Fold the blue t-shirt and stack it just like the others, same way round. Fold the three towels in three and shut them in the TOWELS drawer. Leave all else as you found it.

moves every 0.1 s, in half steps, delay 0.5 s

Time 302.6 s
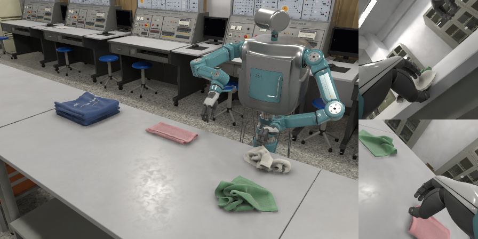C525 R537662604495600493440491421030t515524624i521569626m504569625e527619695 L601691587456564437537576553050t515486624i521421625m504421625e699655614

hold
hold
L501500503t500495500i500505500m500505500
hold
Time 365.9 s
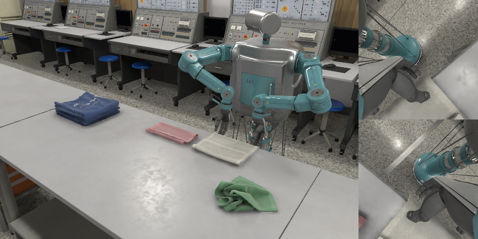C525 R552695630460574447545567559052t515513624i521581625m504580625e510604666 L596695596460574446455433441052t515487624i521419625m504419625e655623569

R499488497 L499488497
R498488499 L498488499m500501501
R498490499 L498490499i500502500
R498492499i500499500 L498490499
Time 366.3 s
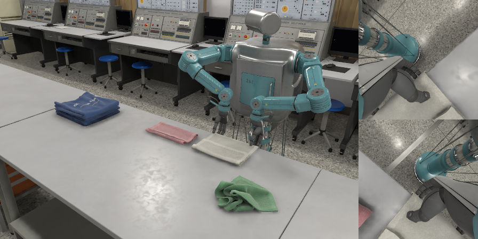C525 R549694626460574447545567559052t515513624i521581625m504580625e510603666 L593694592460575446455433441052t515487624i521419625m504419625e655622569

R501492498 L499492497m501502500
R501492498 L499494497
R498494499i500498500 L501494498i500503500m501503499
R498494499m500499500 L501494498
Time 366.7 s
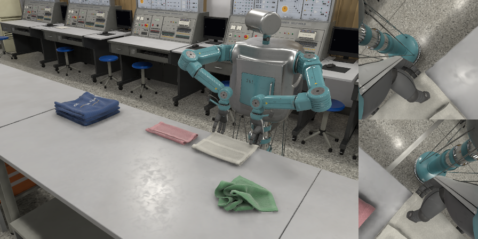C525 R549692626460574447545567559052t515513624i521581625m504581625e510601666 L593692592460575447455433441053t515487624i521419625m504418626e655621569

L498494499m500503499
R500498500 L498496499
Lm499502500
hold
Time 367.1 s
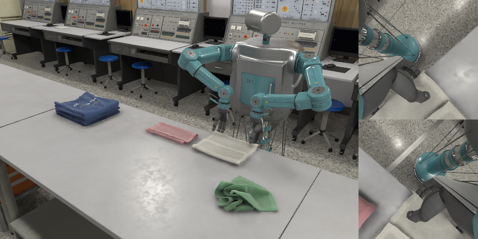C525 R549690626460574447545567559052t515513624i521581626m504581625e510600667 L593691592460575447455433441053t515487624i521419625m505418626e655620569

Rm500499499
Ri500500499
Ri500501500
Ri500501500 Lm500501500
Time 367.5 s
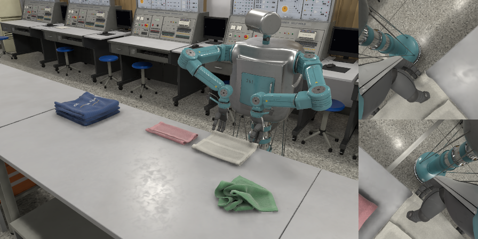C525 R549689626460574447545567559052t515513624i521580626m504581625e509600667 L593689592460575447455433441051t515487624i521420625m505420625e655620568

R502500501 L500502500i500500499
R502502501 L500504500499500502500
R503504503m500500501 L501506503
R504508506 L502508505i500499500
R509514511 L507514511i500499501m500500501
R511522517 L511522517m500499500
R511528518499500504500 L512528519499500502500
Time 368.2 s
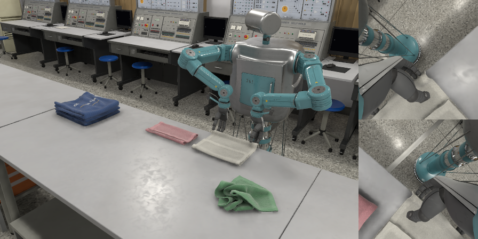C525 R549690626460574447545567559052t515513624i521580625m504580625e510600667 L593690592460574446455433441051t515487624i521421625m504420625e655620568

R511532517496500505500 L512532519497500503500e500516506
R511528512495500502500 L510530514496500505500
R506524508495500502500 L506524508494500504500
R503518503497500503500 L503518503
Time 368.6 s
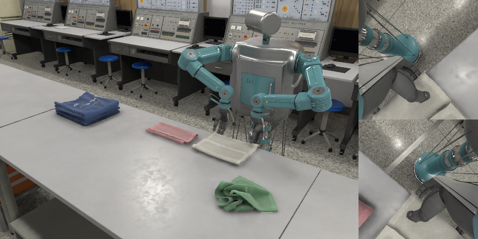C525 R551692628460574447545567559052t515513624i521580625m504580625e510602666 L594693594460574446455433441052t515487624i521420625m504421626e655622569

R502512501497500503500 L500512500497500501500
R500508500 L500508500497500503500
R499508502497500501500 L500508500
L500506500t500498500
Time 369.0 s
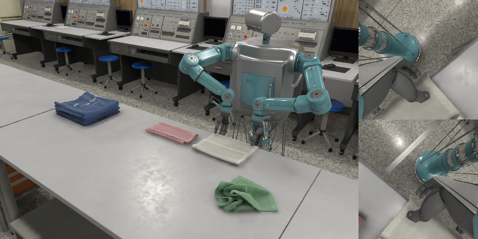C525 R553698631458571444543570557052t515513624i521580625m504580626e511607665 L596699597457571444457430443052t515487624i521420626m504420625e656625570

hold
Lt500496500
Rt501503500 Lt500495500
hold
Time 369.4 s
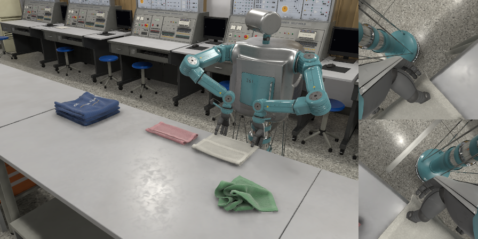C525 R553700631456569443542572555053t515512624i521580625m504580626e512609664 L596700597456569442459428445054t515489624i521420626m504420625e656627571

Rt501504500 Lt500494500
hold
Lt500493500
Rt501505501
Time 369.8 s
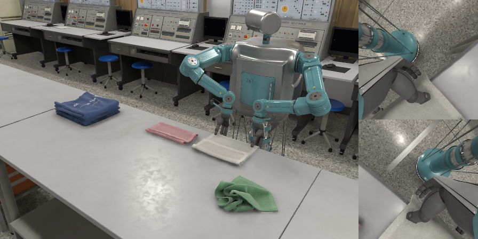C525 R553700631456569442542572555053t515512625i521580625m504580626e512609664 L596700597456569442459427445054t515489624i521420626m504420625e656627571

L500502500t500493500
R498500499 L500500500t500492500
R498498499t501506500
L500500500t500492500
R498500499 L502498501
R498500499503500499500t501504499 L502498501501502498500
R497500497 L499500497
R496500494 L498502495
R491500490 L493502489503500499500
R488500485 L489502483t500496500
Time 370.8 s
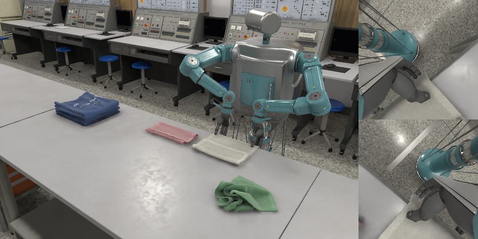C525 R553700631456569442542572555052t515513625i521580625m504580626e512609664 L596700597456569442459428445052t515487625i521420626m504420625e656627571

R486502480501500498500t501501500 L486502478t500497500
R486502478 L486504478503500499500
R486500480503500499500t501500500 L488504481503500497500t501498500
R489500483503500497500t499500500e501488496 L489502483
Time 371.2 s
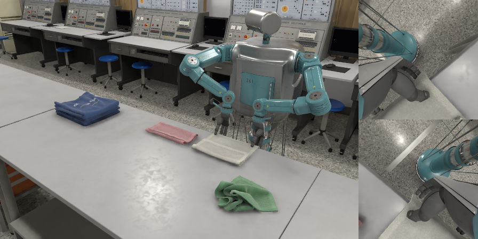C525 R552699630457570443542572556050t515516624i521580625m504580626e512608665 L596699596456569443458428445050t515484625i521420626m504420625e655626571

R492498487503500497500 L492500487503500497500t501498499
R496496494503500497500t499500500 L496496492505500498500t501499499
R500492500503500497500t500499500 L501494498503500497500
R503490503503500499500 L503492503503500497500
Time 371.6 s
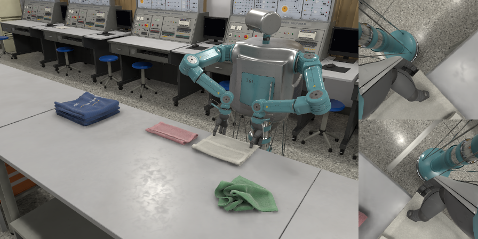C525 R549700626457570443542571556050t516515624i521580625m504580626e512607665 L593699593456570443458429444050t514485625i521420626m504420625e655625570

R504490506503500499500 L504490508503500497500t501500500
R506488508503500499500 L504488508503500497500t500502501
R506488508503500497500 L504488508
R504488506 L504488506503500499500
